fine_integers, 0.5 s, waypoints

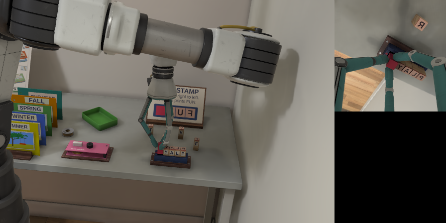R 409 -224 737, -14 -12 -98, 50 -86 3, 12, tips 0 -10 198, 13 5 199, -13 5 199. Base. Camera -390 -746 1358, 75 47 -47, 56 -82 7
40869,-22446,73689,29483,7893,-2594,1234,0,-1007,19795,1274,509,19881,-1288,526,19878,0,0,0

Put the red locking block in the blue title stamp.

41094,-22342,73054,29650,7934,-1912,0,0,-896,19745,592,319,19688,-607,336,19687,-4,-12,-1
